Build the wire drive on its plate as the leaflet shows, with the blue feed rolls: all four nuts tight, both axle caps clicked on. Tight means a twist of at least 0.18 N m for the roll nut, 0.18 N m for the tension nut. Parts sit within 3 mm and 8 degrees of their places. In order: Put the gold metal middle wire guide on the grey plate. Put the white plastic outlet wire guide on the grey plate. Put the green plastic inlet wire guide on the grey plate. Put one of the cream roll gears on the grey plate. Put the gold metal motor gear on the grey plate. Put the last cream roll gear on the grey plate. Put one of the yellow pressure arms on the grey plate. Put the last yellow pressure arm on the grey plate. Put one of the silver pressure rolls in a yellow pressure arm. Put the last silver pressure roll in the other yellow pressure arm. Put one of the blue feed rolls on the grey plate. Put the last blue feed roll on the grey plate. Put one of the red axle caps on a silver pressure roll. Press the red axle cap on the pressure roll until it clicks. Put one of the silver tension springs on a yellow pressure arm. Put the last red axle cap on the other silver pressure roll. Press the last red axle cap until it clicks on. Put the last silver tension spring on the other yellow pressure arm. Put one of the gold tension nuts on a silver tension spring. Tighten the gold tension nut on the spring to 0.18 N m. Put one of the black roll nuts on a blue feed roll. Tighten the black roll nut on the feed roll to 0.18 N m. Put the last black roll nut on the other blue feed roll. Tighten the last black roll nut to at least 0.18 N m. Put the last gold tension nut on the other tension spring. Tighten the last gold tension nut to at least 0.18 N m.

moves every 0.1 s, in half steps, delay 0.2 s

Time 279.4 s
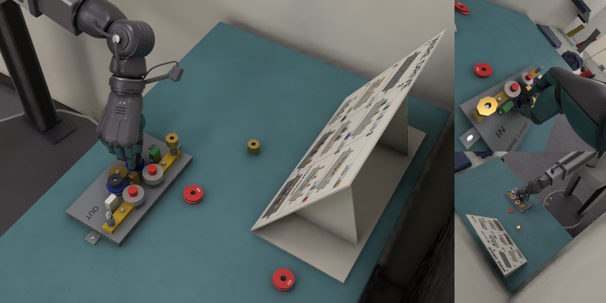C551 R454708412501600499456500410005t516528622i515564623m507533570r492528564l483531556e440655453

R501500498501522503500
hold
hold
R499490502t501508498i501493499
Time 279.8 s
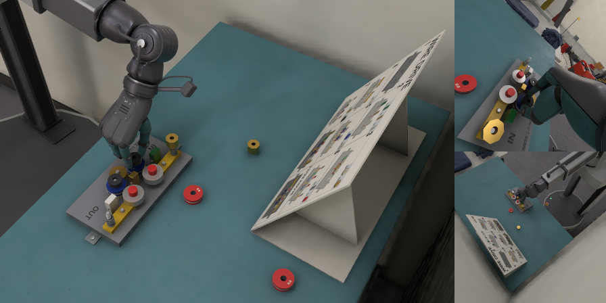C551 R455708412500600500442500418005t516528622i515564623m507533570r492528564l483531556e447655451

R499482502500496500500t500502500i500498500r500500499
R499484502500478500500t500499500i500501500r500500499
R500490500500454500500r499500500
R500498500500426500500t500497500i500501500r499500500
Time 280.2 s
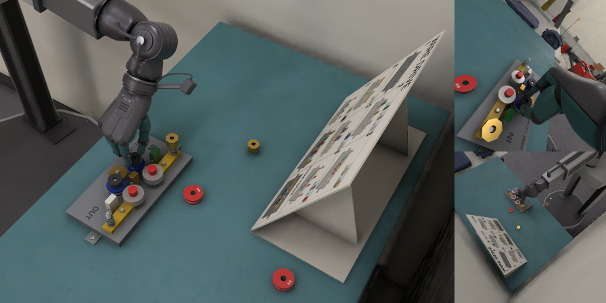C551 R454705413500600500447500415005t516529622i515565623m507533570r492528564l483531556e445653452

R500500500500404500500i500502500r500500499
R498500499501392498500t500496500i500504500r500500499
R499500497499390497500i500505500
R499498497499394497500t500499500i500503500
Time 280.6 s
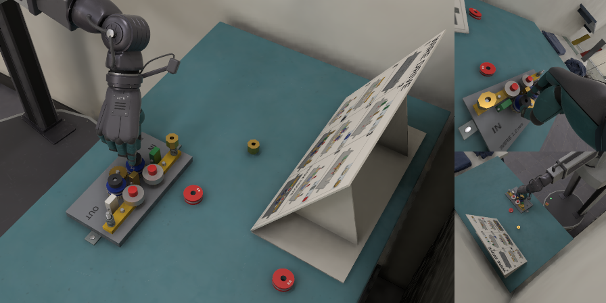C551 R454705413499600501518501402010t516525622i515568623m507533570r492528564l483531556e429652454

R497498496499398497500i500503500m500501504r500501505l499501504
R497500496500400496500t499500500m500501510r500501506l500500505
R498500495502402497500m500500510l500501510
R500500496501400498500m499502509r499502509l500501507
